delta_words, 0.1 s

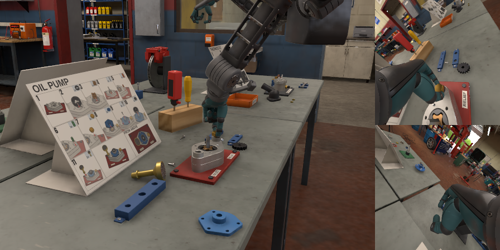R 71 30 1883, 0 100 1, -100 0 4, 13, tips 17 27 107, 17 67 108, 6 43 74, -10 41 66. L 93 333 1035, 0 100 0, 18 0 -98, 11, tips 16 -29 124, 15 -65 125, 6 -45 63, -11 -43 56. Base. Camera 417, 0 29 96, 100 -1 0

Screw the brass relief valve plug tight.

R away 1 tipaway 0 L left 1 away 2 cw 28 close 11t500486496i502512496m500500500r500500500 B500500500
